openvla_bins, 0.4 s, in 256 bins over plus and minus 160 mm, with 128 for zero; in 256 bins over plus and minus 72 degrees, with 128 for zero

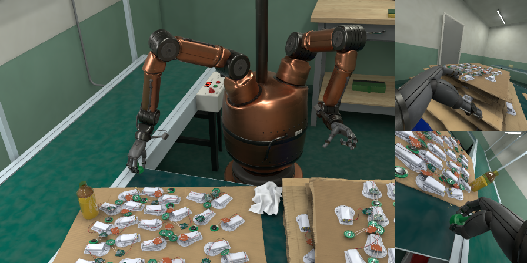R -231 149 1723, 7 86 50, -57 45 -69, 24, tips 13 23 104, 18 59 105, 3 61 105, -10 55 102. L 507 51 1549, -43 77 -46, -73 0 68, 81, tips 13 11 103, 20 -89 104, 5 -89 105, -9 -34 56. Camera 1043, -7 -86 -51

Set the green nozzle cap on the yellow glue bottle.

117 87 92 130 151 141 31 127 123 131 128 131 129 128 130 128 128 128 128 128 128 128 128 128 128 255 128 128 128 128 128 128 128 128 128 128 128 128
